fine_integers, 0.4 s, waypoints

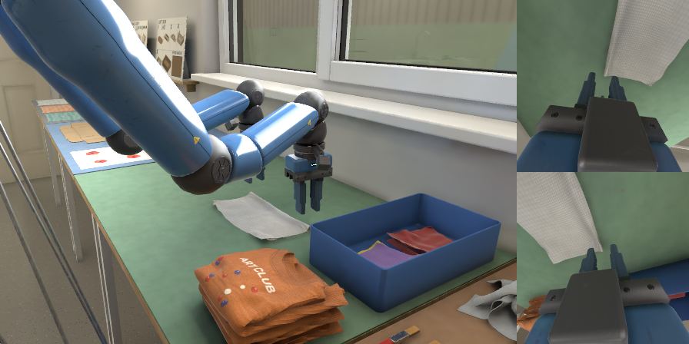R 604 -46 838, 3 0 -100, 99 -17 3, 28. L 606 187 841, 5 0 -100, -100 1 -5, 28. Base. Camera 38 -713 1209, 52 80 -32, 84 -54 0
60379,-4633,83762,23861,20136,366,2796,60560,18667,84101,-21879,22077,-611,2821,0,0,0

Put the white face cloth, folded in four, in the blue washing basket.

59572,-3110,84792,26004,17033,738,4095,59457,20213,86143,-21407,21621,-1405,2821,-3,3,-3
